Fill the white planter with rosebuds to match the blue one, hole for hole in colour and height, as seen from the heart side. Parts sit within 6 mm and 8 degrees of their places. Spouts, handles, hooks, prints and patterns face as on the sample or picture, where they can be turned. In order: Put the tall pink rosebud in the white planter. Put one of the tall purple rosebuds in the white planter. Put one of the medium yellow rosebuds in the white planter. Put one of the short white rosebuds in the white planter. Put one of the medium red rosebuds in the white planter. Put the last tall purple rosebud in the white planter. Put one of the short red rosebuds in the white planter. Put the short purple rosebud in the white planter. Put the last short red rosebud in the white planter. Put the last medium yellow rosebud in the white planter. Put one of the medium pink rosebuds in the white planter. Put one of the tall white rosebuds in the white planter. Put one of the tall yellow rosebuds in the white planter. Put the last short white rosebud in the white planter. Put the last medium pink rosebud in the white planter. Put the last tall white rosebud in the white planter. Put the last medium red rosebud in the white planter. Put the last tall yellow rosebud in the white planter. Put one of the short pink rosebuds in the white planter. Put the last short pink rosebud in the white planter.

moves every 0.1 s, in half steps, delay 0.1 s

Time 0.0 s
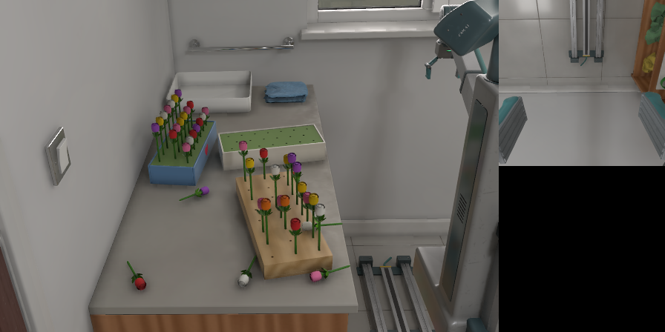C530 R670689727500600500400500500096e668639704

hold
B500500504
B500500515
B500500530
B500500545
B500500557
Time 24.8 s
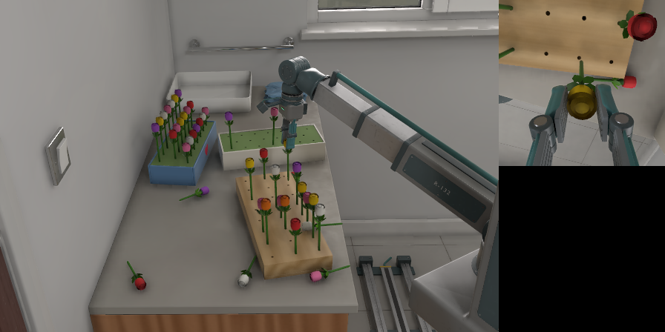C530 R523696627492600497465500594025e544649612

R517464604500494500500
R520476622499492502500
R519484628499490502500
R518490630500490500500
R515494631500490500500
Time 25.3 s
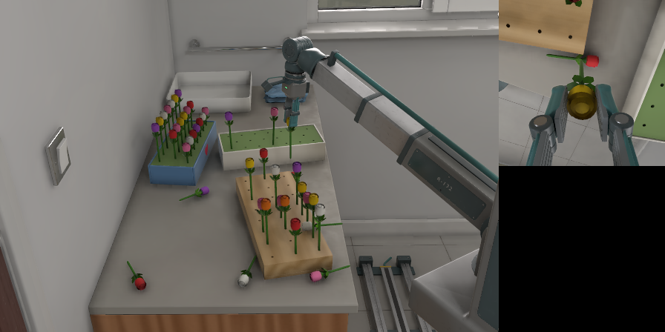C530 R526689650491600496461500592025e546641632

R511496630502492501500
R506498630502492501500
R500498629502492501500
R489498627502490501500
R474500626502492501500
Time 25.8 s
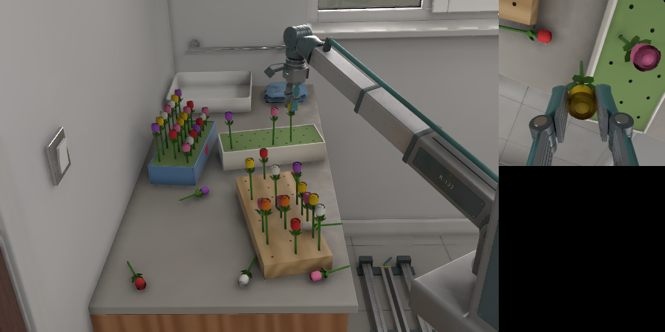C530 R528688678491600496455500589025e547639658

R461506616502492501500
R450512600500494500500
R452520572
R465526540500498500500
R481526517
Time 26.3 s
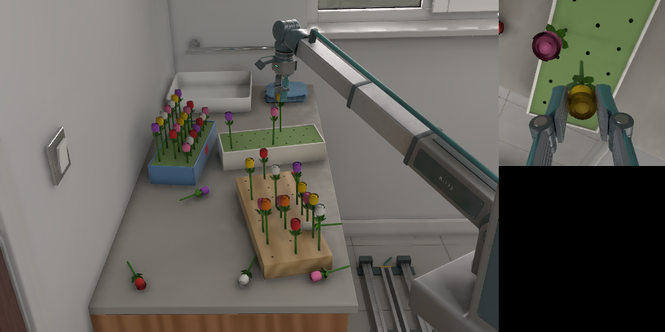C530 R520690700491599495450500587025e539640681

hold
hold
hold
hold
R498506496
R494514494502498501500
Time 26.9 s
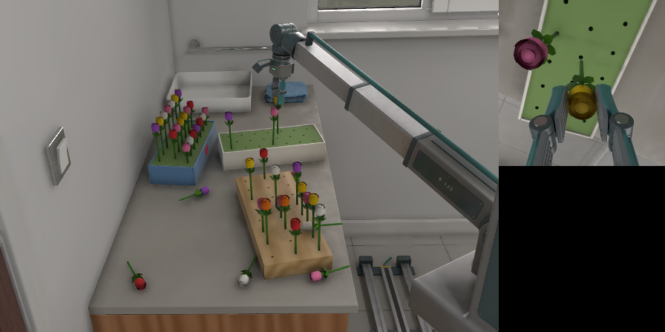C530 R518693701491599496450499587025e537643683

R494520494
R497526498
R500532500
R500538500
R500542500
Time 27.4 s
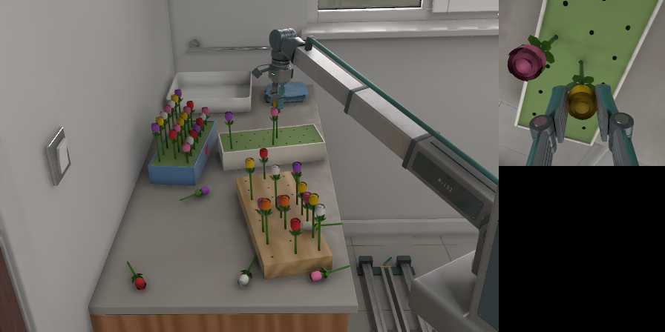C530 R518698700490599496449498586025e536646682

R500540500
R500534500
R500528500
R500518500
hold
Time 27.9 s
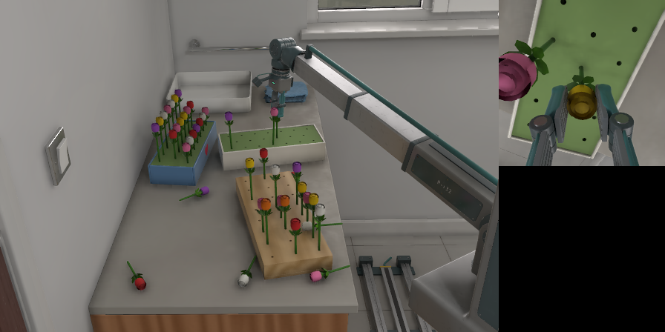C530 R518705700490599496449498586025e536654682

hold
hold
R500502500501500498509
hold
hold
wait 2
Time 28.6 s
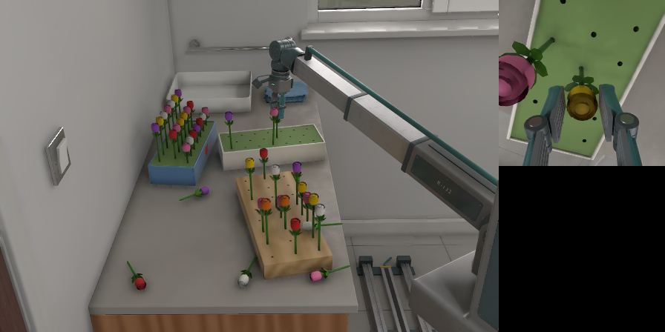C530 R518706700491600497449498586034e536655681

R500498500
R500492500
R500478500
R502454501
R503426502
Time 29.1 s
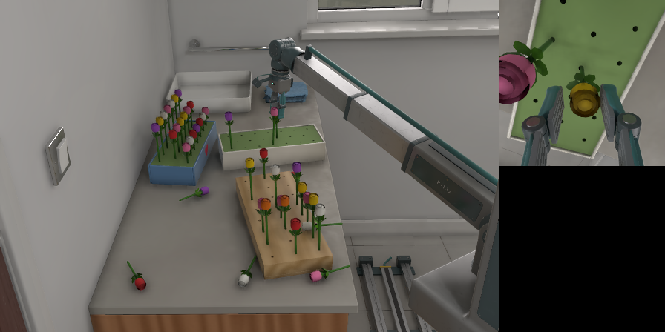C530 R518705700491600497449498586034e536654681

R503414490
R504418468
R505434436498502499500
R506450402
R505466378498502496500
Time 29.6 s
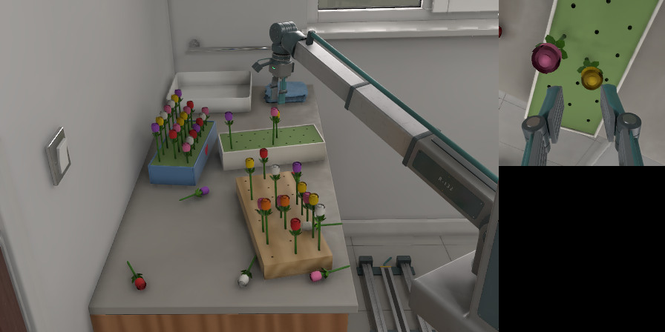C530 R518689696491600497450498586034e537640678

R506476365497502494500
R504484360497504494500
R504492360497504494500
R503496359497504494500
R502500360497502494500
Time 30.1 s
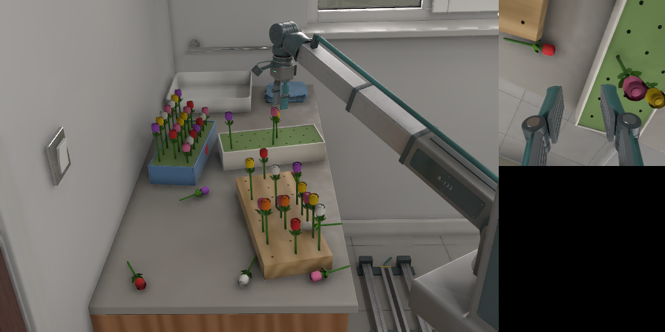C530 R519684668494600495452501588034e537635652

R501504362498504492500
R501506362500504493500
R502508360501504494500
R502510360502504497500
R502512360504504498500
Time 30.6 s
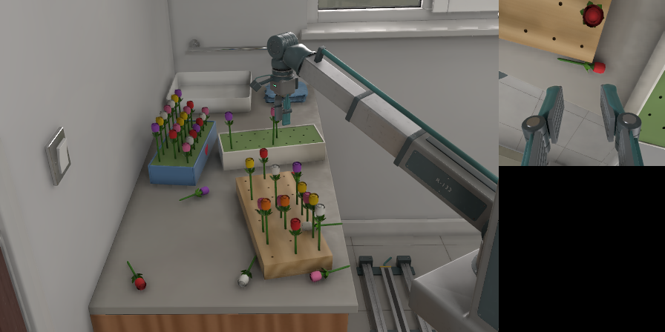C530 R519684638499600495454504589034e536637625

R501516362505504499500
R501516362505504499500
R503518361504506500500
R505516362504506500500
R508518362506506501500
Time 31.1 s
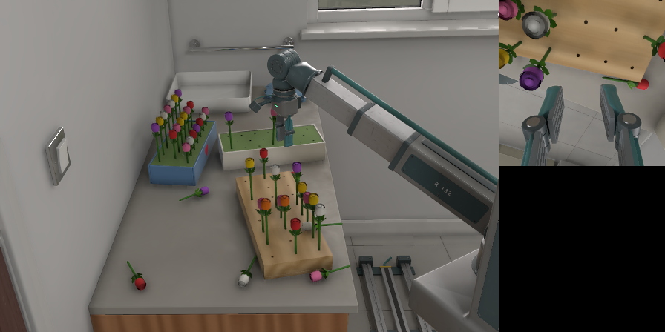C530 R519688609501600499457501590034e537640595

R510516363
R512518362504504500500
R514516363504504500500
R517516362506504501500
R518516363505504503500
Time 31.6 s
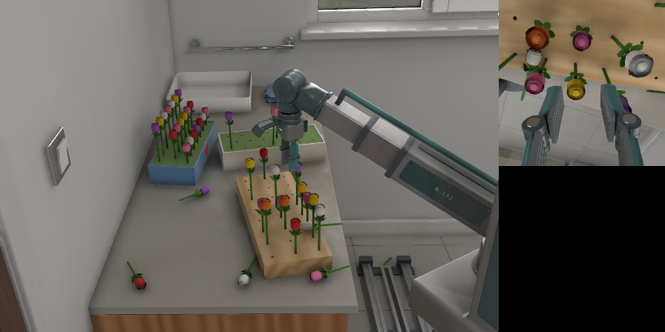C530 R521691579500600503460497592034e541644567

R520516364503504502500
R522518365503506502500
R523520363
R525524364501504503500
R526530365499504502500
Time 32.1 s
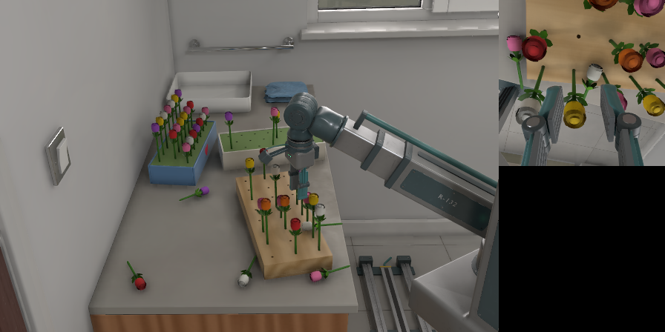C530 R525695550499600508464493593034e547649539

R525542380499504497500
R521556404498504492500
R514578435497504485500
R508600466499506478500
R504616489500506472500
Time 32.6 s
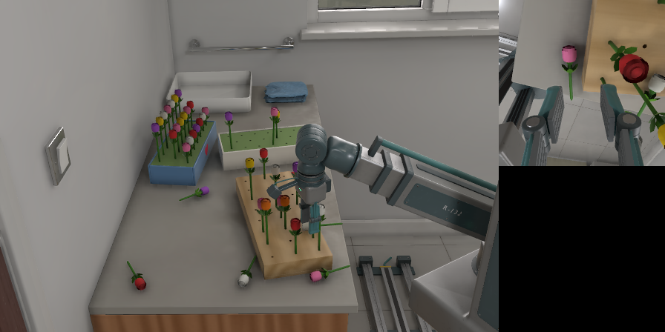C530 R530705526503600508466494594034e551657520

R501620498501506470500
R502606501502504473500
R503582499502502480500
R503550499500502488500
R500524500
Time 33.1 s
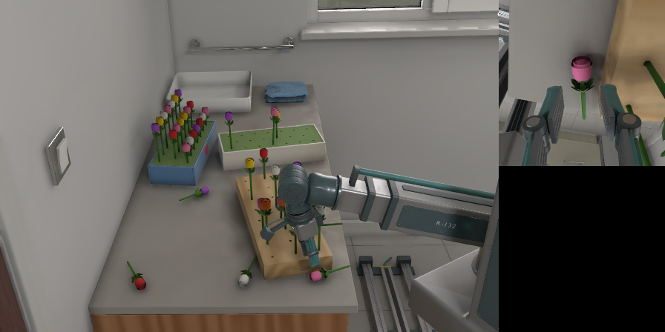C530 R530728525522597508469499595034e542677518

hold
R500502500500500500500
R500500500
hold
R502500501501500503466
R507504504497508514500
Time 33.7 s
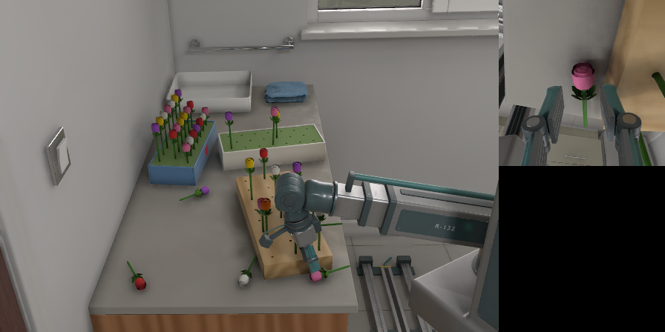C530 R531731525525597508469500595034e541680518

R512510507494518527500
R516516509491522532500
R514520508492520530500
R509522505495512520500
R503524502
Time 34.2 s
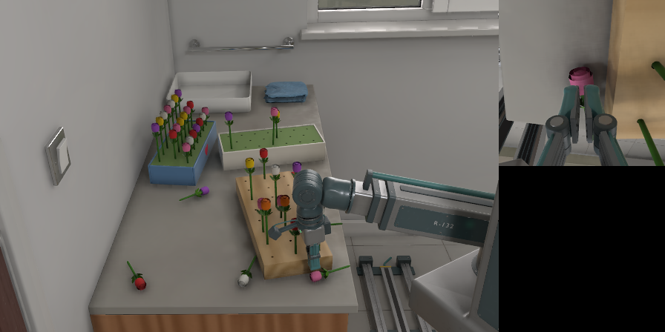C530 R533734526508600501481500598000e552681522

R502522501
R500520500
R500516500
R500512500
R500508500
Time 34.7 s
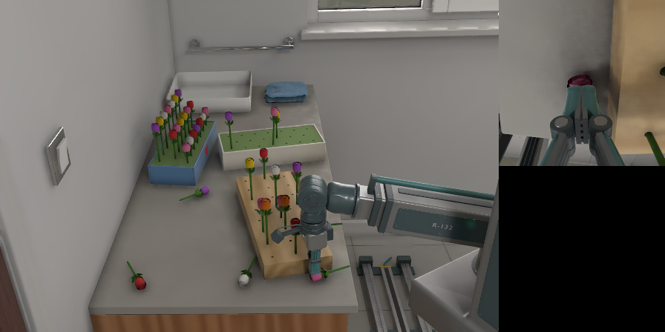C530 R533738526505600501482500598000e555685522

R502504497
R504504489
R506504481
R509504475
R510504474
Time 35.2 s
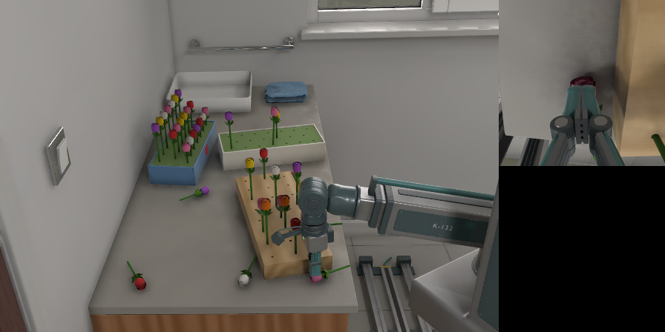C530 R533738524505600501482500598000e555685521

R513504473
R512504475
R508500482
R503492490500500496535
R495480501501500487500
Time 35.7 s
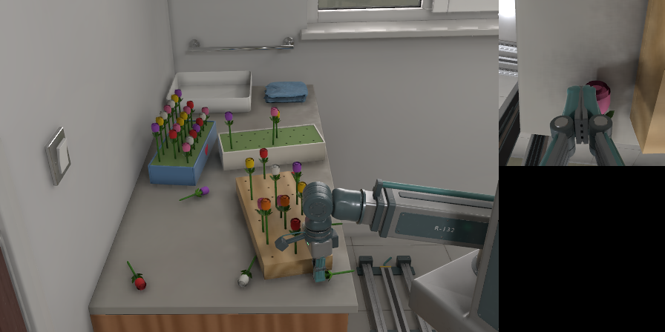C530 R535738519504600501482500598008e557685517

R489476512503498479500
R484472516505496471500
R483474513506494469500
R488482509504496477500
R494490503502498488500
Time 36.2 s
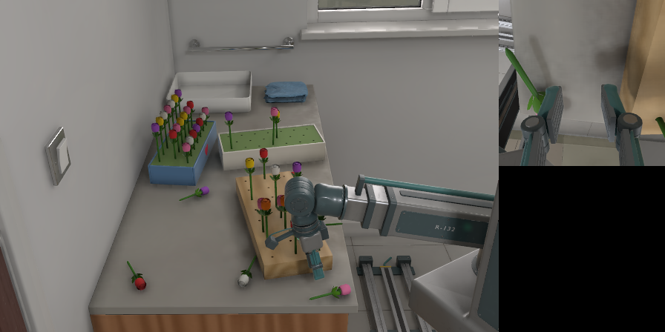C530 R533733521522597505480500598035e547682517

R499498502
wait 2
R500500500
hold
R500496500499496502500
R500490500496490502500
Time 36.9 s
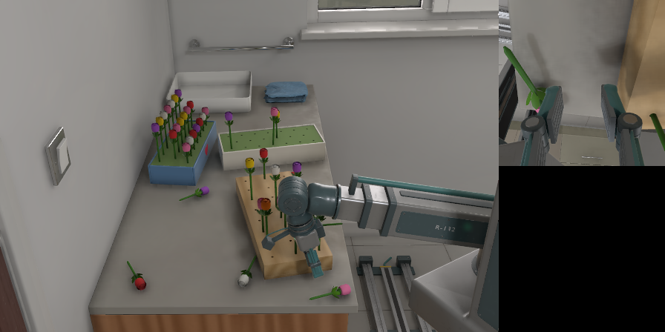C530 R533732522525597505479500598035e543681517

R500480500494476503500
R501474498488460505500
R503470499485444505500
R505470499481432505500
R509472496481424505500
